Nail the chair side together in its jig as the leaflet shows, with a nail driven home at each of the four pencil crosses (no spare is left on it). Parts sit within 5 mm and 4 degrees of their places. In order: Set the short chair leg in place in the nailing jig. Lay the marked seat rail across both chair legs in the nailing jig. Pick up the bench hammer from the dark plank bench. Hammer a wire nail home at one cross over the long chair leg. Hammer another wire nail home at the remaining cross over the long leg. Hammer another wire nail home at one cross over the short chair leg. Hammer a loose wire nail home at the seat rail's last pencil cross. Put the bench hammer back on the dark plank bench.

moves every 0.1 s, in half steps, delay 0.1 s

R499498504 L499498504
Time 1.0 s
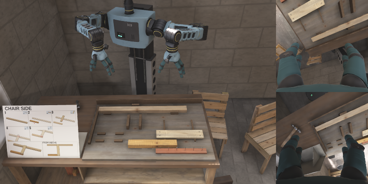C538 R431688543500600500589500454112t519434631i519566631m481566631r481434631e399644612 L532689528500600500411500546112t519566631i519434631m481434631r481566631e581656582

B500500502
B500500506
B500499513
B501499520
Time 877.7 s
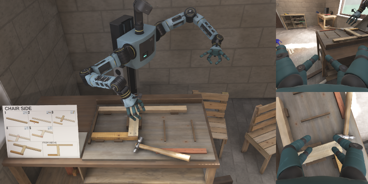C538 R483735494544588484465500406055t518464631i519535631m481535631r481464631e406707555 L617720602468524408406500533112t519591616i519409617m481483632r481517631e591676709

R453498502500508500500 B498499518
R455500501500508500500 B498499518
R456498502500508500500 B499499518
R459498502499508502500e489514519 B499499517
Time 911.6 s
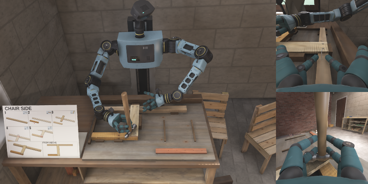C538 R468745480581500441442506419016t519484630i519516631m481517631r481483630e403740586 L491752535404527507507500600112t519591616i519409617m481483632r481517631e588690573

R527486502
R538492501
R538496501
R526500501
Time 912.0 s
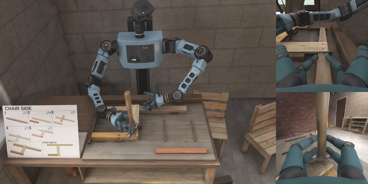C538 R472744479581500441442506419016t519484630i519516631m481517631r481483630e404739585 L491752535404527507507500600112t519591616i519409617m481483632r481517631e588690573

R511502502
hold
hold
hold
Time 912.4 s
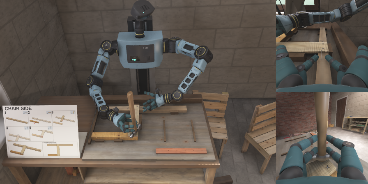C538 R475744479581500441442506419016t519484630i519516631m481517631r481483630e406740584 L491752535404527507507500600112t519591616i519409617m481483632r481517631e588690573

hold
R500498503
R499500504
R499500504
R500500503
R500500503
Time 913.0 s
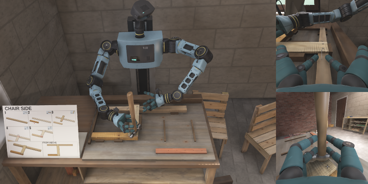C538 R475745479581500441442506419016t519484630i519516631m481517631r481483630e406740585 L491752535404527507507500600112t519591616i519409617m481483632r481517631e588690573

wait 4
R500498503
R500500503
hold
hold
R500492503
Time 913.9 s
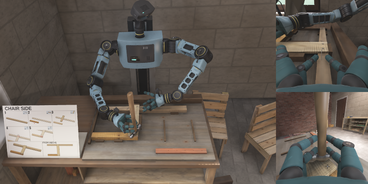C538 R475745479581500441442506419016t519484630i519516631m481517631r481483630e407740585 L491752535404527507507500600112t519591616i519409617m481483632r481517631e588690573

R500480503
R498454506
R496428507497504503500
R494408513493508505500
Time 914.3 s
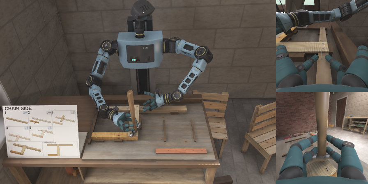C538 R475741479581500441441506419016t519484630i519516631m481517631r481483630e405739584 L491752535404527507507500600112t519591616i519409617m481483632r481517631e588690573

R493400515493510505500
R493416515493508505500e457452495
R494438510495506503500e470460495
R496466507e487478497
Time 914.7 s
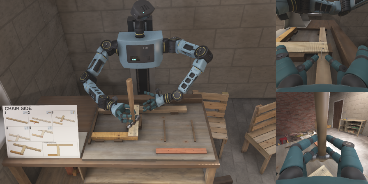C538 R474726481577500437437501423016t519484630i519516631m481517631r481483630e397732584 L491752535404527507507500600112t519591616i519409617m481483632r481517631e588690573

Re497492497
hold
hold
hold
Lm500503500r500497500
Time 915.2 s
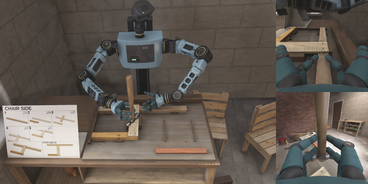C538 R473723481577500436436500423016t519484630i519516631m481517631r481483630e394729584 L491752535404527507507500600112t519591616i519409617m481483632r481517631e588690573

hold
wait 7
L496500502
L492504503500500497500
L486508504
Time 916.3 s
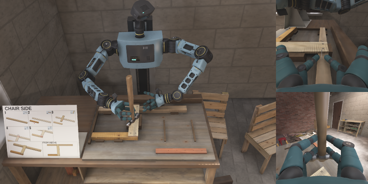C538 R473723481577500436436500423016t519484630i519516631m481517631r481483630e394729584 L491752535404527507507500600112t519591616i519409617m481486632r481514631e588690573

L482508503498500496500
L482510503498500496500
L482510503
L485508503500500497500
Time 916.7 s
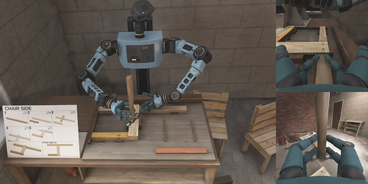C538 R473723481577500436436500423016t519484630i519516631m481517631r481483630e394729584 L488754535405530507507500600112t519591616i519409617m481486632r481514631e586690571

L487506502
hold
R502496504
hold
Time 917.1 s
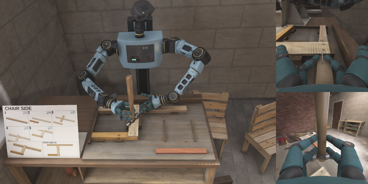C538 R473723481577500436436500423016t519484630i519516631m481517631r481483630e394729584 L485755535405531507507500600112t519591616i519409617m481486632r481514631e584691570

Lm500500499
hold
hold
Ri501462476m501463476r501537476 L497498503
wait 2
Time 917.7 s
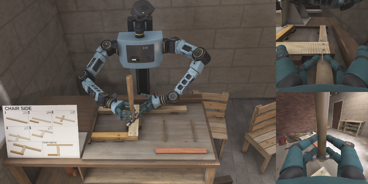C538 R473723481577500436436500423016t519484630i519516631m481517631r481483630e394729584 L485755535405531507507500600112t519591616i519409617m481486631r481514631e584691570

L499500504m500500501
hold
Lm500500502
hold
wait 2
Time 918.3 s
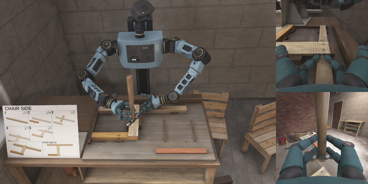C538 R474723481577500436436500423016t519484630i519516631m481517631r481483630e394729584 L485756535405531506507500600112t519591616i519409617m481487632r481514631e584691570

Lm500499500
Lm500498499
Lm500506499r500494500
Lm500510498
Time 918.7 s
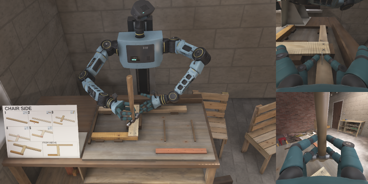C538 R473723481577500436436500423016t519484630i519516631m481517631r481483630e394729584 L485756535405531506507500600112t519591616i519409617m481486631r481514631e584691570

Lm500508500
Lm500507500
Lm500506500r500498500
Lm500504500r500497500
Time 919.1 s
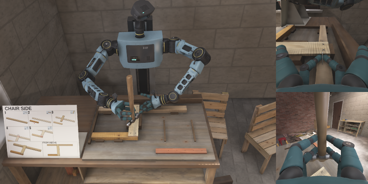C538 R473723481577500436436500423016t519484630i519516631m481517631r481483630e394729584 L485756535405531506507500600112t519591616i519409617m481494631r481510632e584691570

Lm500501499r500495499
Lm500498499r500493498
Lm500494499r500492497
Lm500494499r500492496
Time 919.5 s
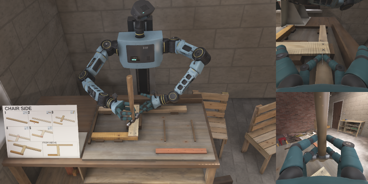C538 R473723481577500436436500423016t519484630i519516631m481517631r481483630e394729584 L485756535405531507507500600112t519591616i519409617m481493631r481508632e584691570

Lm500494499
Lr500497497
Lm500500501r500501499
Lm500506501r500506501
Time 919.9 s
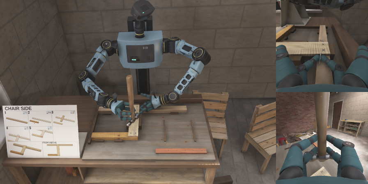C538 R473723481577500436436500423016t519484630i519516631m481517631r481483630e394729584 L485756535405531507507500600112t519591616i519409617m481487630r481503628e584691570

Lr500510504
Lm500506501r500505503
Lm500507500r500501501
Lm500506500r500498500
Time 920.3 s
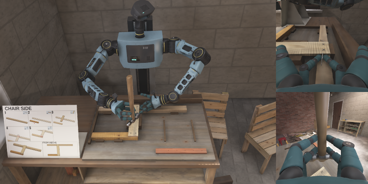C538 R473723481577500436436500423016t519484630i519516631m481517631r481483630e394729584 L485756535405531506507500600112t519591616i519409617m481493632r481510631e584691570

Lm500504499r500497499
Lm500501499r500495499
Lm500497499r500493498
Lm500494499r500492498
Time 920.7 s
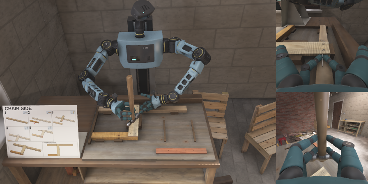C538 R473723481577500436436500423016t519484630i519516631m481517631r481483630e394729584 L485756535405531506507500600112t519591616i519409617m481494632r481510632e584691570

Lm500494499r500491497
Lm500494499
Lr500496498
Lm500501501r500500499
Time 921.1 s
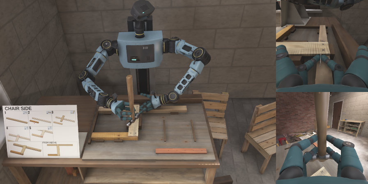C538 R473723481577500436436500423016t519484630i519516631m481517631r481483630e394729584 L485756535405531507507500600112t519591616i519409617m481488630r481503630e584691570

Lm500506501r500505500
Lr500509502
Lm500506501r500511502
Lm500507500r500506502
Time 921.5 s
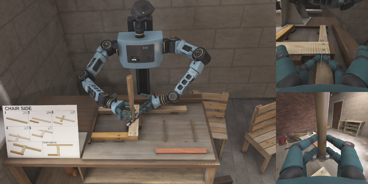C538 R473723481577500436436500423016t519484630i519516631m481517631r481483630e394729584 L485756535405531506507500600112t519591616i519409617m481492631r481510631e584691570

Lm500506500r500500501
Lm500505499r500496500
Lm500501499r500495499
Lm500495499r500492498
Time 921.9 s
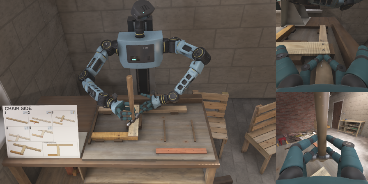C538 R473723481577500436436500423016t519484630i519516631m481517631r481483630e394729584 L485756535405531507507500600112t519591616i519409617m481497631r481511632e584691570

Lr500490497
Lr500489497
L499496502m500499500r500494498
L500494503r500501500
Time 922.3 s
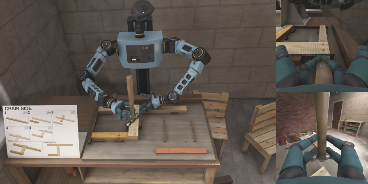C538 R473723481577500436436500423016t519484630i519516631m481517631r481483630e394729584 L485756535405531507507500600112t519591616i519409617m481492630r481505631e584691570

L502492501500500494500r500503501
L503490503501502490500
L507490504499504483500r500502500
L510492503498504477500
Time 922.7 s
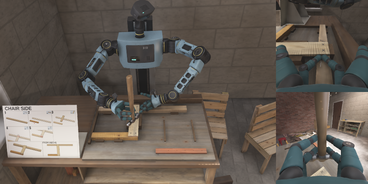C538 R473723481577500436436500423016t519484630i519516631m481517631r481483630e394729584 L485755535406534507508500600112t519591616i519409617m481492631r481507631e584689570

L510496503498504477500
L506498502497504482500
hold
hold
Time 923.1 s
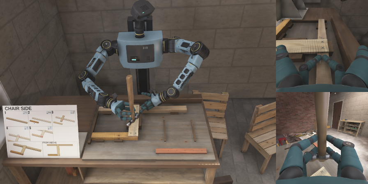C538 R473723481577500436436500423016t519484630i519516631m481517631r481483630e394729584 L487754535412546509510500599112t519591616i519409617m481492631r481508631e580680570

R500496503 L502498501500500497500
Ri501462475m501462475r501537476
hold
Lm500503498r500496498
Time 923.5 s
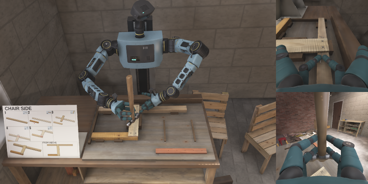C538 R473723481577500436436500423016t519484630i519516631m481517631r481483630e394729584 L487754535412547509510500599112t519591616i519409617m481492631r481508631e580680570

hold
Lr500497498
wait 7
L502500501500502500500
L501502498500504500500
L503504497500506500500
L503504497
